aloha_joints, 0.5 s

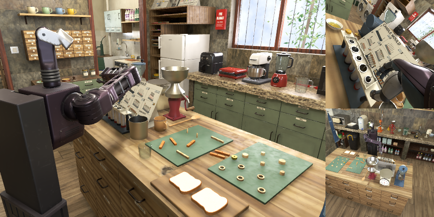R joints 103 -2 -102 74 70 -70 76, 570 134 1119, 0 0 -100, 100 9 0, 37, tips 12 15 104, 20 64 106, 6 64 105, -9 34 56, -18 33 50. Torso joints 750. Base. Camera -476 -796 1537, 82 47 -33, 50 -87 -1
[1.803, -0.028, -1.789, 1.285, 1.228, -1.222, 1.333, 0.45, 0.012, 0.015, 0.104, 0.020, 0.064, 0.106, 0.006, 0.064, 0.105, -0.009, 0.034, 0.056, -0.018, 0.033, 0.050, 0.750, 0.000, 0.000, 0.000]

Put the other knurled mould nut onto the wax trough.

[1.802, -0.031, -1.789, 1.280, 1.228, -1.222, 1.331, 0.46, 0.012, 0.015, 0.104, 0.020, 0.065, 0.106, 0.006, 0.064, 0.105, -0.009, 0.034, 0.056, -0.018, 0.033, 0.050, 0.750, -0.046, -0.129, 0.040]
